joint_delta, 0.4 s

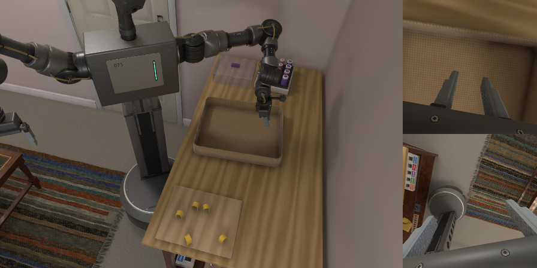R joints -18 139 28 107 -75 44 133, 431 -426 471, 0 0 -100, 0 -100 0, 110. L joints 86 99 -106 127 -72 -27 -8, 276 590 130, 15 22 -96, 83 -55 0, 36. Torso joints 858. Base. Camera 1153 -28 1194, -63 19 -75, 29 96 1

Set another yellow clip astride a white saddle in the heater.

R500500500500500500499500 L492338527509466527530500 B500500500
